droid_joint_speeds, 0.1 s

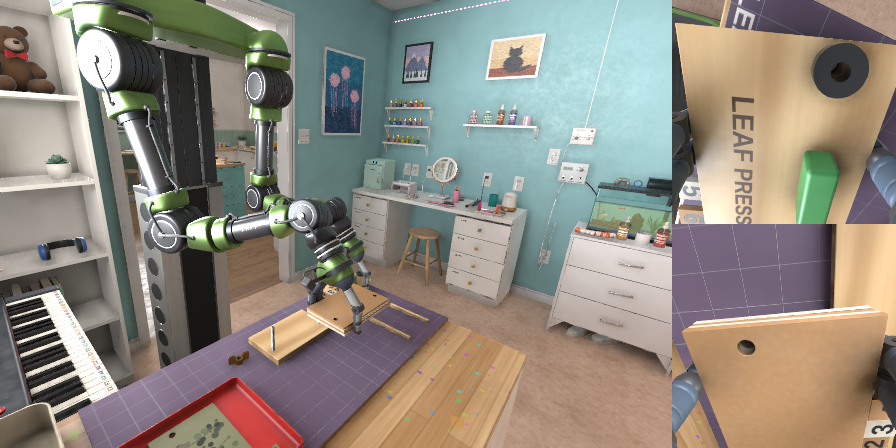R joints -20 9 99 -15 -70 -151, 566 -67 959, 2 8 -100, -99 13 -1, 103, tips 0 -59 146, 12 61 147, -12 61 147. L joints -8 -13 112 -11 -61 -160, 442 184 894, -1 -3 -100, 99 16 -1, 104, tips 0 61 146, 12 -60 147, -12 -60 147. Torso joints 734. Base. Camera 903 -597 1370, -52 80 -30, 83 56 4

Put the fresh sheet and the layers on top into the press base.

[0.22, -0.51, 0.58, 0.15, -0.02, -0.23, 0.30, 0.000, 0.000, 0.000, 0.000, 0.000, 0.000, 0.000, 0.000, 0.000, 0.00, 0.00, 0.00, 0.00, 0.00, 0.00, 0.29, 0.000, 0.000, 0.000, 0.000, 0.000, 0.000, 0.000, 0.000, 0.000, 0.000, 0.000, 0.000, 0.00]
